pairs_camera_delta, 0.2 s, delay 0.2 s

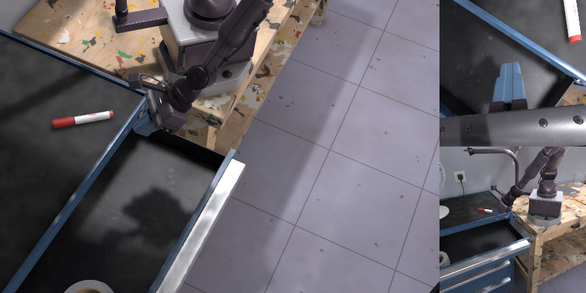R -163 -39 1380, -70 56 45, -30 -79 53, 0. Camera 1290, 9 -58 -81

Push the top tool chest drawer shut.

position x=+88 y=+45 z=-2 rotation rx=+0.0 ry=+0.1 rz=-0.1
